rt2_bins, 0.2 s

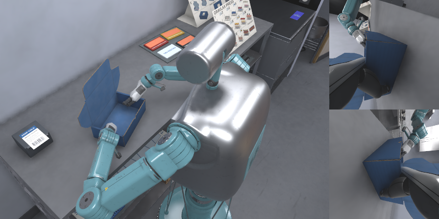R 519 -93 26, 63 8 -78, -9 100 3, 5, tips 12 47 124, 21 66 124, 4 68 125. L 482 155 23, 62 12 -77, -21 98 -2, 6, tips 11 -33 123, 21 -54 123, 4 -55 123. Base. Camera -160 666 1040, 35 -58 -73, -85 -53 2

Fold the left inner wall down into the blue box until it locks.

0 128 128 128 128 128 128 253 128 128 128 128 128 128 128 128 128 128 129 126 128 128 128 255 128 129 129 128 128 128 129 128 128 128 128 128
